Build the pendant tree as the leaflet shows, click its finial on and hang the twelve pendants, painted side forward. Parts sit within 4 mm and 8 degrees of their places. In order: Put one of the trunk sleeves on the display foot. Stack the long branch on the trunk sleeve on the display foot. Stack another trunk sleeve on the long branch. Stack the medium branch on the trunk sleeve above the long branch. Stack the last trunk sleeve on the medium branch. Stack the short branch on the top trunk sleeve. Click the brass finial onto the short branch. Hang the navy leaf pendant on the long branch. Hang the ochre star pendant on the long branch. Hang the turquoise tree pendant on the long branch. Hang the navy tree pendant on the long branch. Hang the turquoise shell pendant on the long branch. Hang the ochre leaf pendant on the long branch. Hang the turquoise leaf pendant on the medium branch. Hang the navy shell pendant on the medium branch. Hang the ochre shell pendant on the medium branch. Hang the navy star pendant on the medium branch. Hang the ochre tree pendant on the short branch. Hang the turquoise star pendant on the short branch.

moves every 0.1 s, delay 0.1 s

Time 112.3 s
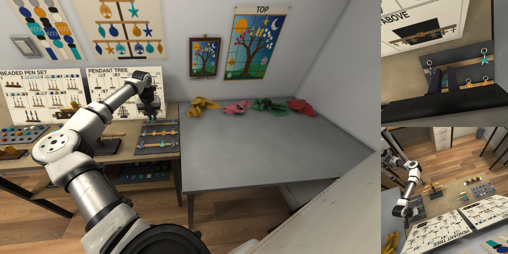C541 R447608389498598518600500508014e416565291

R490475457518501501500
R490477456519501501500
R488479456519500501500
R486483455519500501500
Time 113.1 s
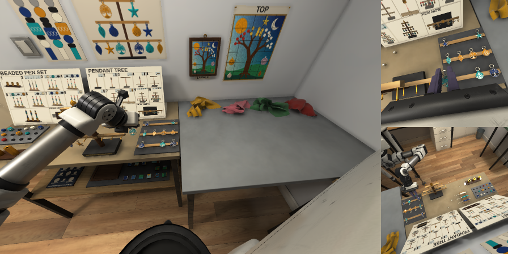C541 R436592355495576564600500508014e401575240

R466501470519501501500
R462504476519501501500
R459507482519500502500
R457510488519500502500
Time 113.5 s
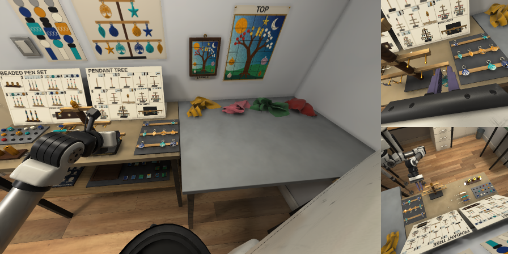C541 R420592341494553585600500507014e411604210

R454511492519500501500
R453512496519500501500
R454513499518499502500
R460512501515499502500
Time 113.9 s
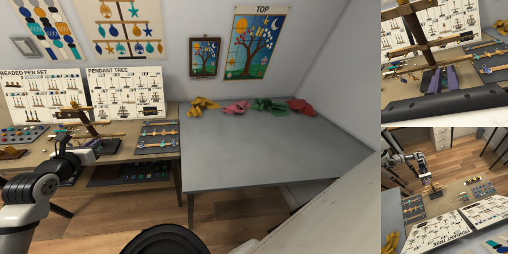C541 R401597338494528596600500507014e423626205

R468509501511500501500
R478506501507500501500
R486504501505500500500
R494502501
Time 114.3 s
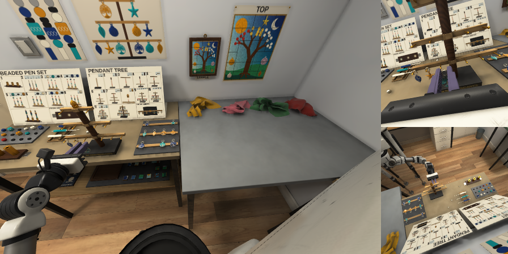C541 R389600338493514599600500507014e427633207

hold
hold
R500500500
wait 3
R500499504
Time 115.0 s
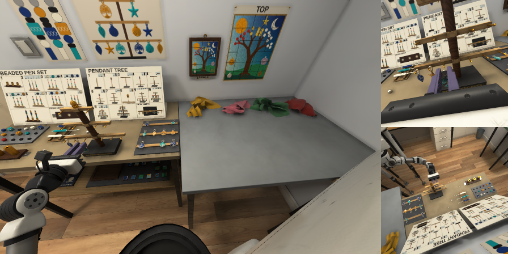C541 R388601339493512599600500507014e427634208

R499499508
R498500511500499500500
R498500513
R499500515
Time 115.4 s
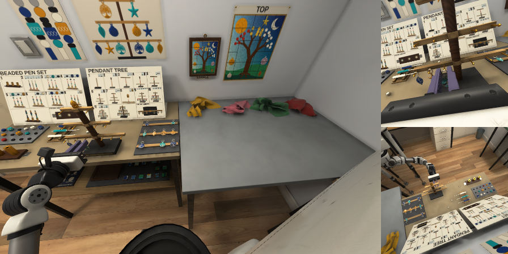C541 R387601342492512599600500508014e426633209

R499501513
R499502509
R499502505
hold
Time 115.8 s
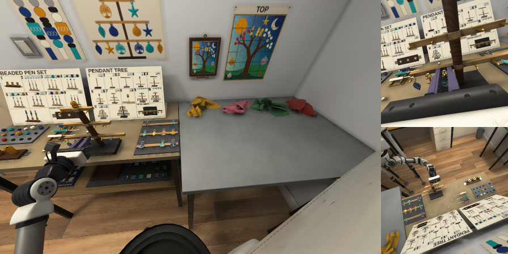C541 R387601347492512599600500508014e423632213

hold
hold
R500500500500500500510
hold
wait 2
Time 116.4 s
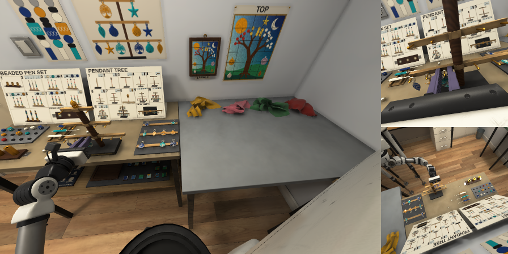C541 R387601347492512599600500508024e423632213

hold
hold
hold
R500499493
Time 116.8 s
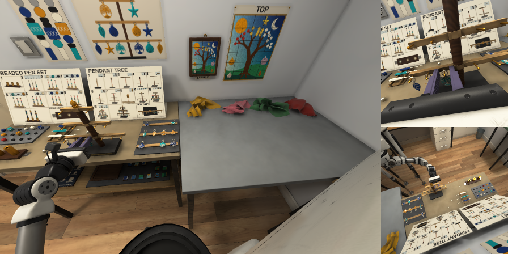C541 R387601347492512599600500508024e423632213

R502499487499500500500
R506501483495500500500
R511504484491500499500
R516506487486500499500
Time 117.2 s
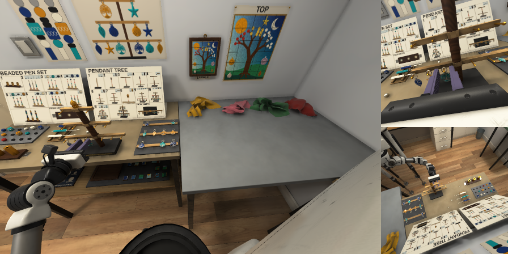C541 R389601342492517598600500508024e424630208

R521507491482500499500
R524508494481500498500
R527508496481500498500
R530507498480501498500
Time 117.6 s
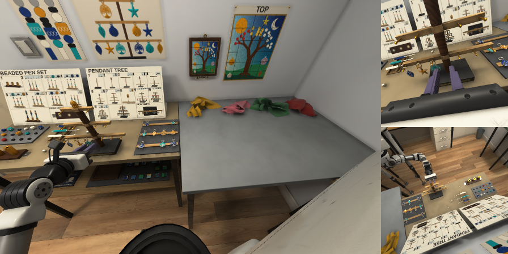C541 R397604338492540591600500508024e419617205

R532505500480501498500
R534505501480500498500
R536506503480500499500
R540505505481500499500
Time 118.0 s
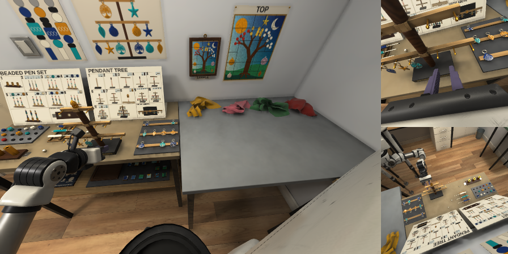C541 R411607338494564576600500508024e410600211

R543504507481500498500
R545503509480500498500
R545503511480500498500
R546503513481500498500
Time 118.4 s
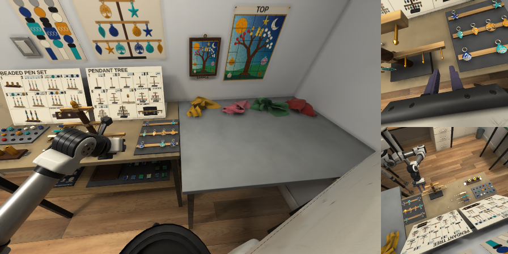C541 R427608341495581558600500508024e404587224

R547502514481500498500
R547502516481501498500
R547502517481501498500
R545502517480500499500
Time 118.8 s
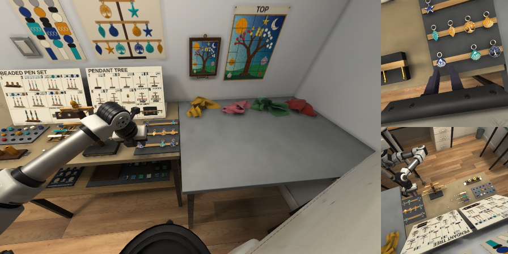C541 R449609347498595531600500508024e403568258

R543502517480500499500
R539503516481500498500
R535503514481500498500
R531503513481500498500
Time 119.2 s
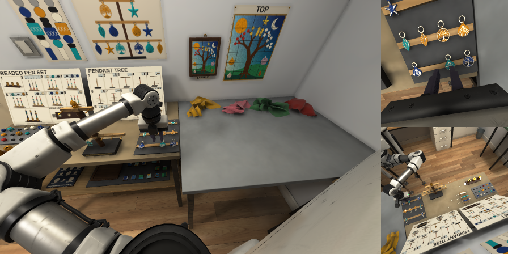C541 R467610354500600502600500508024e413562285

R527503512482500498500
R521504510483500499500e526493536
R516503508486500499500e524489528
R511502505490500499500e517492518
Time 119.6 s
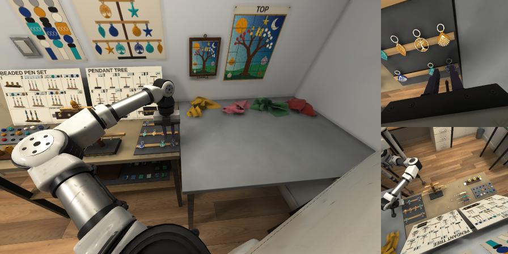C541 R476612358501598479600500508024e422561298

R507501503494500499500
hold
hold
hold
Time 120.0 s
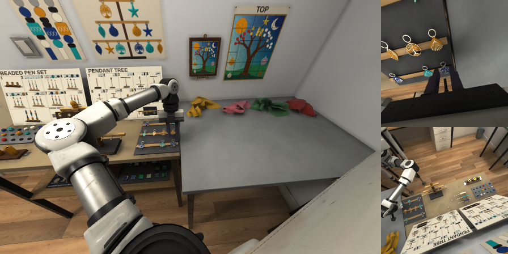C541 R480612360502595469600500508024e427559303

hold
hold
R500504500
R499508500
R499514500
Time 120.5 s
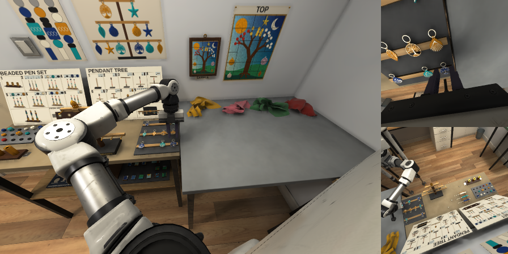C541 R480613360502595469600500508024e427559303

R499516500
R499514500
R499509501500499500500
hold
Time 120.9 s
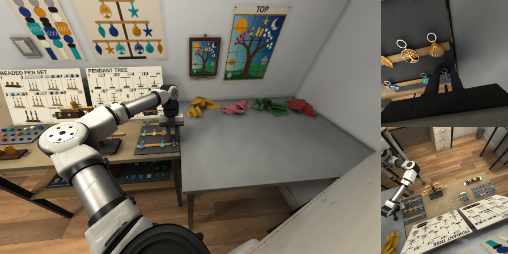C541 R479619360502595469600500508024e426562304

R500501500
hold
R500500500500500500476
hold
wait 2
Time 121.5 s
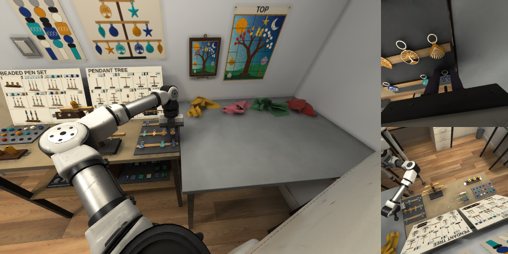C541 R479620360503595469600500508024e426562304

hold
hold
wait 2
R500493500
R499486499501500500500
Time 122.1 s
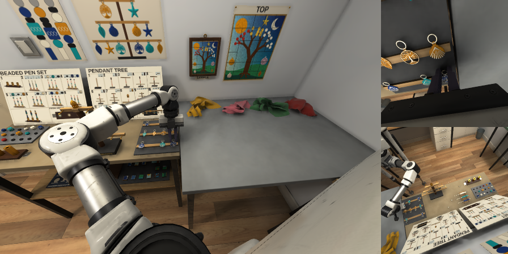C541 R479619360503595469600500508014e426562304

R493482497506500501500
R486482495511500501500
R479483492515500501500
R474486489518500501500
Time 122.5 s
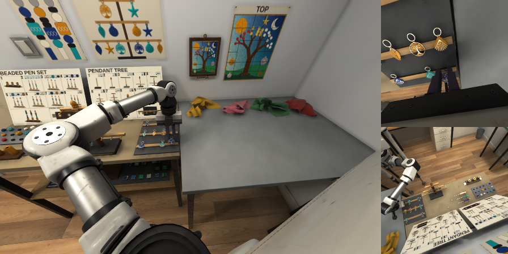C541 R475612358502598480600500508014e420557295

R469490487519500502500
R466492485519501502500
R464495484518501501500
R461496483518500501500e478512438
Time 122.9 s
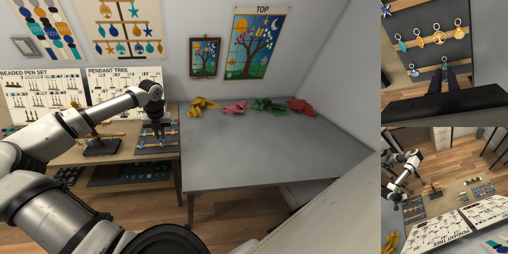C541 R462608353499600507600500508014e409556272

R458498483519500501500e481519434
R455498482519500502500e485524430
R454499482519500502500
R454500483519500502500
